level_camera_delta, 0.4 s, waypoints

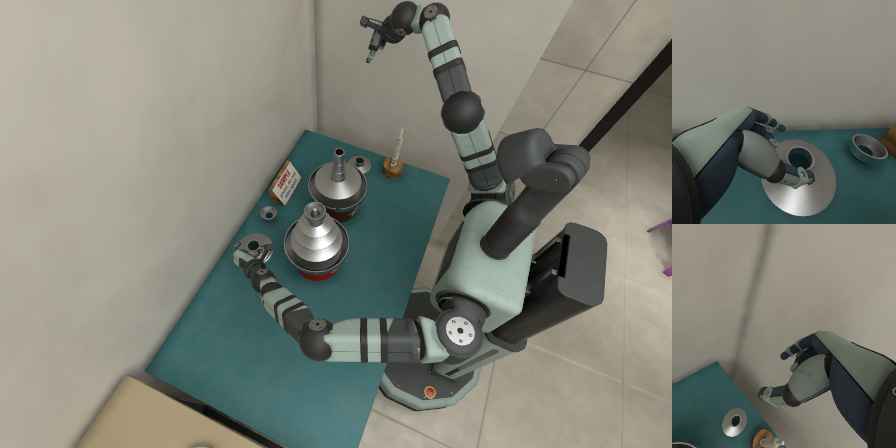R 113 635 950, -36 93 5, 14 0 99, 32, tips 12 9 104, 13 70 105, 5 36 63, -8 34 56. L -260 1064 534, 11 61 78, 99 0 -14, 45, tips 13 0 105, 13 -79 105, 5 -37 63, -8 -34 55. Base. Camera 1135, 2 86 51, 100 -2 0

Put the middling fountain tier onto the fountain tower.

R500500500500500500499t500500500i500499500m499500500r500500500 L500522517501499501499t500500500i500500499m500500500r500499500 B500500500
